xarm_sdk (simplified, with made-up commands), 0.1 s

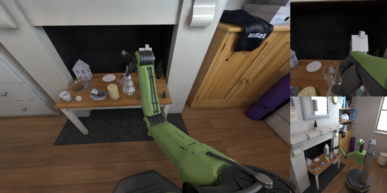R 691 -56 217, 27 50 -83, 91 -42 4, 18, tips 15 26 125, 23 58 126, 6 61 125, -10 42 57. Base. Head -14 45. Camera 129 -20 559, 69 -17 -70, -25 -97 0
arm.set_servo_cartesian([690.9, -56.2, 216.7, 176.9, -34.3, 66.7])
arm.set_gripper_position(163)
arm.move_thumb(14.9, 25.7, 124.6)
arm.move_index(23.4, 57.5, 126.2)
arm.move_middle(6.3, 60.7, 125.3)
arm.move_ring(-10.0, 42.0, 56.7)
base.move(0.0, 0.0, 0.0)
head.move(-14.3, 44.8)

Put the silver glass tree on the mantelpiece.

arm.set_servo_cartesian([652.9, -63.9, 251.0, 171.6, -35.9, 69.8])
arm.set_gripper_position(33)
arm.move_thumb(16.7, 50.5, 116.6)
arm.move_index(21.3, 42.7, 120.0)
arm.move_middle(5.5, 48.5, 119.6)
arm.move_ring(-10.0, 42.9, 55.8)
base.move(-0.2, 0.0, 0.0)
head.move(-14.2, 44.7)
